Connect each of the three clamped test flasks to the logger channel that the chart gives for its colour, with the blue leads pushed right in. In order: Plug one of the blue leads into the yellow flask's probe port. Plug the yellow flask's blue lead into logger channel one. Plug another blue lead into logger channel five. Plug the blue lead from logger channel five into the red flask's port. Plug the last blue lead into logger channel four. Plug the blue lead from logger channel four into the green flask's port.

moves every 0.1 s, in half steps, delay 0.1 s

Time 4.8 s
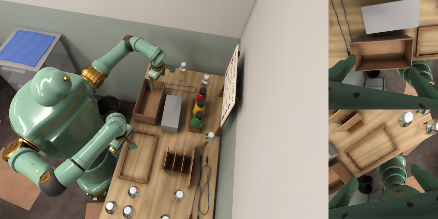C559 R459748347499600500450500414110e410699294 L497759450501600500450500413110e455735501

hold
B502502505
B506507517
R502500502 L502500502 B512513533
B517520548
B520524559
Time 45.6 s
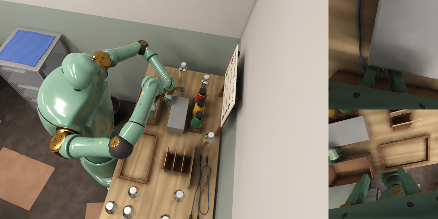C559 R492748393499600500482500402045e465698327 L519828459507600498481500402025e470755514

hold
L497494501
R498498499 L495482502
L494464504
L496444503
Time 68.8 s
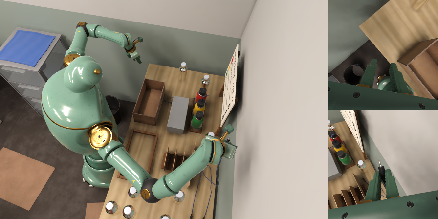C559 R571712338553573543581472448011e494722293 L464785516531594514544499410028e380738533

R488388510512502477500e505466515
R490388507512502477500
R490394503512502477500
R492400500512504479500
R493404498511506482500
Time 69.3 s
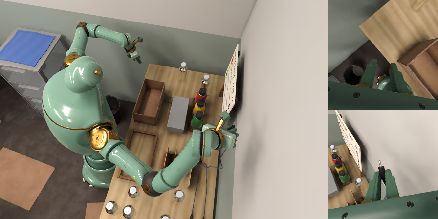C559 R568683341567556549573462444011e496714297 L464785516531594514544499410028e380739533

R494404500511506482500
R494404500511506482500
R492400496511506482500
R490398495513506481500
R486394496515508481500
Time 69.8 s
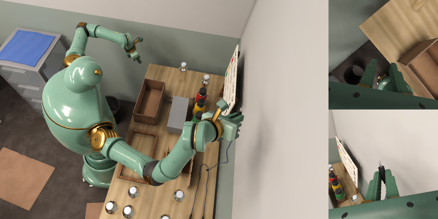C559 R567657340577540551564457437011e498702305 L464785516531594514544499410028e380739533

R487398498513508481500
R487406498510508484500
R493428498507508489500
R497450499505508494500
R502474499
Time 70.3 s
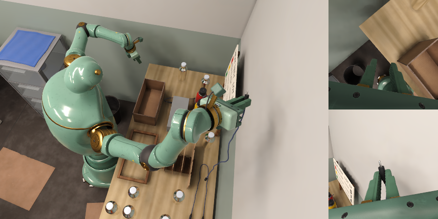C559 R564633340584524549554455429011e495688315 L464785516531594514544499410028e380739533

hold
R499498498
hold
hold
hold
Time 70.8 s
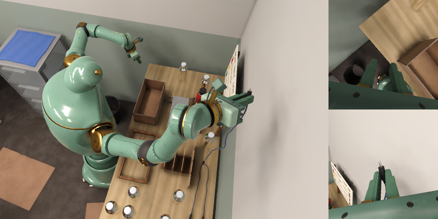C559 R564629340585522547552456427011e493685317 L464785516531594514544499410028e380739533

hold
hold
hold
hold
hold
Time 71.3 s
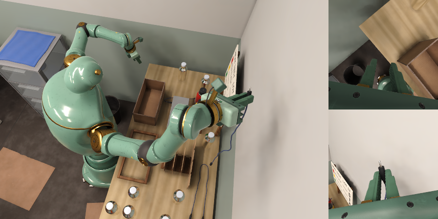C559 R564629340585522547552456427011e493685317 L464785516531594514544499410028e380739533

hold
hold
hold
hold
hold
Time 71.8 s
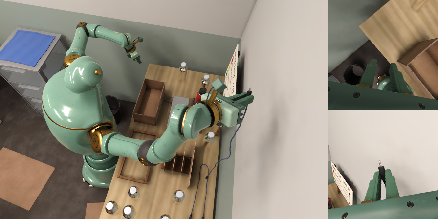C559 R564629340585522547552456427011e493685317 L464785516531594514544499410028e380739533

hold
hold
hold
hold
hold
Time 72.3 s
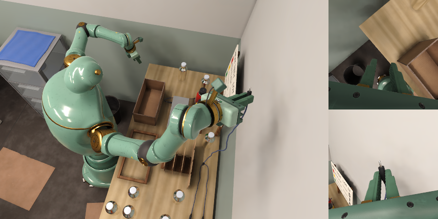C559 R564629340585522547552456427011e493685317 L464785516531594514544499410028e380739533

hold
hold
hold
hold
hold
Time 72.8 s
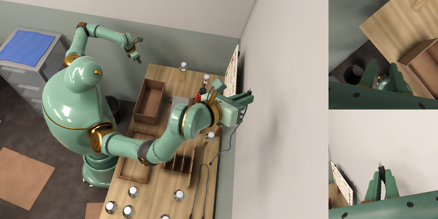C559 R564629340585522547552456427011e493685317 L464785516531594514544499410028e380739533

hold
hold
hold
hold
hold
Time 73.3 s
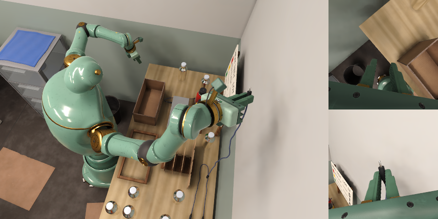C559 R564629340585522547552456427011e493685317 L464785516531594514544499410028e380739533

hold
hold
hold
hold
hold
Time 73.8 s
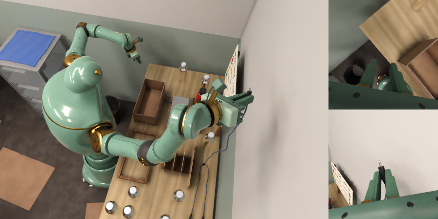C559 R564629340585522547552456427011e493685317 L464785516531594514544499410028e380739533

hold
hold
hold
hold
hold
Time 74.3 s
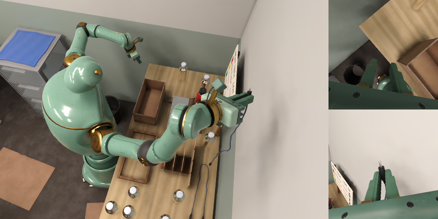C559 R564629340585522547552456427011e493685317 L464785516531594514544499410028e380739533

hold
hold
hold
hold
hold
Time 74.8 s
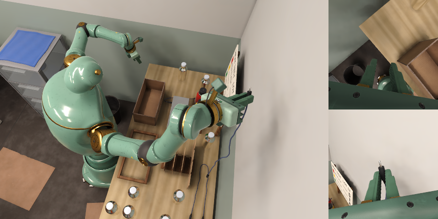C559 R564629340585522547552456427011e493685317 L464785516531594514544499410028e380739533

hold
hold
hold
hold
hold
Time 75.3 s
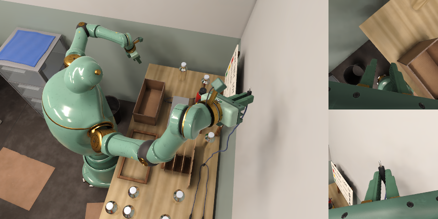C559 R564629340585522547552456427011e493685317 L464785516531594514544499410028e380739533

hold
hold
hold
hold
hold
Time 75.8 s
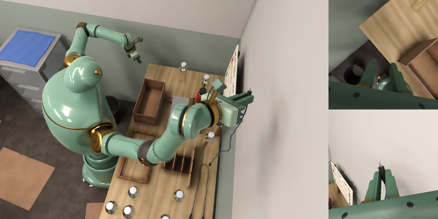C559 R564629340585522547552456427011e493685317 L464785516531594514544499410028e380739533

hold
hold
hold
hold
hold
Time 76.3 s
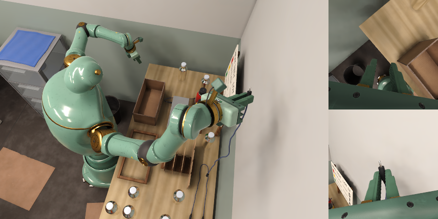C559 R564629340585522547552456427011e493685317 L464785516531594514544499410028e380739533

hold
hold
hold
hold
hold
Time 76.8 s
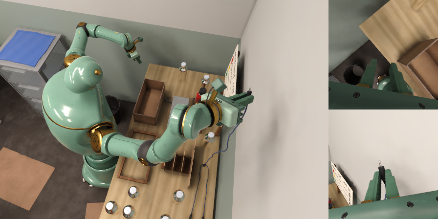C559 R564629340585522547552456427011e493685317 L464785516531594514544499410028e380739533

R487502500509500508500
R475504501517500514500
R464500505519498515500
R456496507519494515500
R450496507521492514500
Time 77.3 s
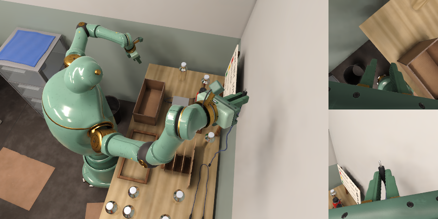C559 R560630340583524550555467423011e493686315 L464785516531594514544499410028e380739533

R448496508524490516500
R445498507524488516500e490508474
R440498508524486516500
R430498510525484513500
R419496515525482513500
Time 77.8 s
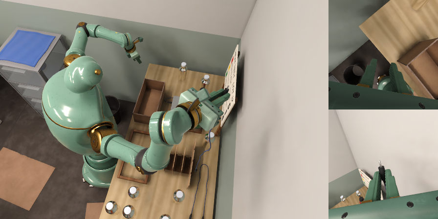C559 R546629342575523562565491424011e491688309 L464785516531594514544499410028e380739533

R408496521521480512500
R398494524519478513500
R394496523516478512500
R391498526514478512500
R393504525512480511500e492506488
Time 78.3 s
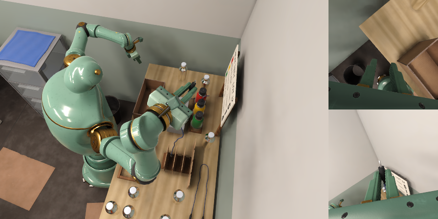C559 R521628348561517577576513437011e488691302 L464785516531594514544499410028e380739533

R393508527509482510500
R400518527507486508500e494508489
R405528526504490507500e497508490
R417538522502494508500
R426546519502498508500
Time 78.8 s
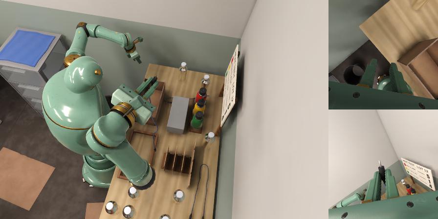C559 R494632355549515586582525448011e486693299 L464785516531594514544499410028e380739533

R430552518502500506500
R436554516502502506500e497518484
R440560515502504506500e498518486
R448566516502506506500
R462574520500508508500
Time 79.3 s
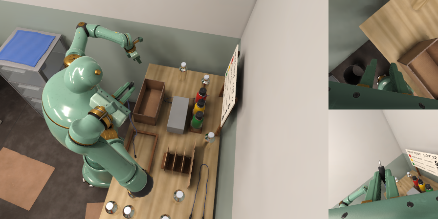C559 R476646359550515585579531448011e484698293 L464785516531594514544499410028e380739533

R480582523497510511500e501520489
R498594528492512515500
R515600533487512519500
R523598533489510524500
R524592530490506528500
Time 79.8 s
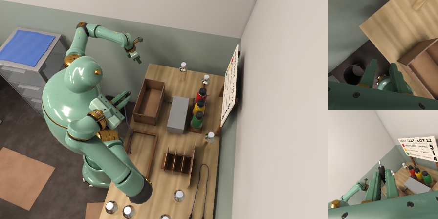C559 R473670366557524579570537439011e483705289 L464785516531594514544499410028e380739533

R525586528489502531500
R530586530486502536500
R536582533482502537500
R540576534482500535500
R542572535481500533500
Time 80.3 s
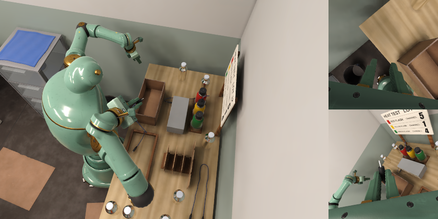C559 R481694374549549572554548431011e485712288 L464785516531594514544499410028e380739533

R544572534481500533500
R547574537479500534500
R552576538479502532500
R558580536477504528500
R562584531479506526500
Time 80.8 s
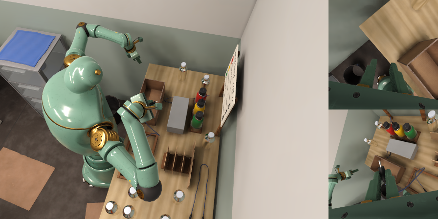C559 R493714384529574561538549422011e493714293 L464785516531594514544499410028e380739533

R571584518481510519500
R576582503481514514500
R581580491482518510500
R582578487482520508500
R583578484483522505500
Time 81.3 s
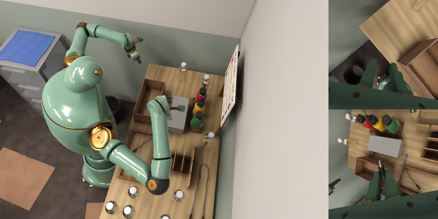C559 R512737388519588543522539411011e500720299 L464785516531594514544499410028e380739533

R581578485482522504500
R579580484482522504500
R569580487482520503500
R546588494483518505500
R518594505484512509500
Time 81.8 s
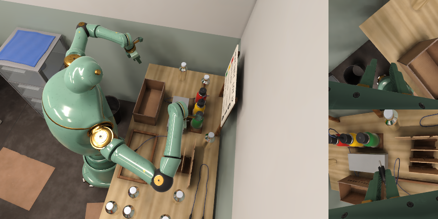C559 R532759384519595524502524403011e504727303 L464785516531594514544499410028e380739533

R486596517485508511500
R462594527485504513500
R447590531488502516500
R441590533489502518500
R443588539488504516500
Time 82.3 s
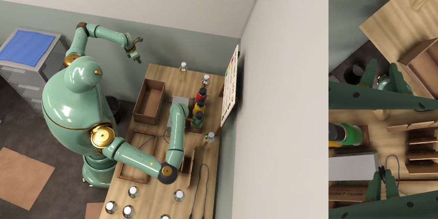C559 R528785389509599509493510401011e510734313 L464785516531594514544499410028e380739533

R447582546490504514500
R453574559493506511500
R460562571495506506500
R470544585498508501500
R481524592501508497500e512506591
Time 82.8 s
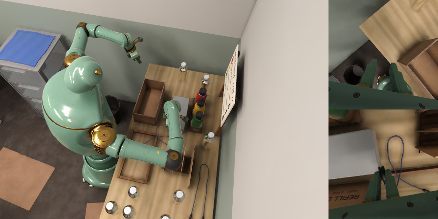C559 R514806403497600500488499401011e515743331 L464785516530594514544499410028e380739533

R489510579503510495500
R496504560501512496500
R500500534
R502500512501502497500
hold
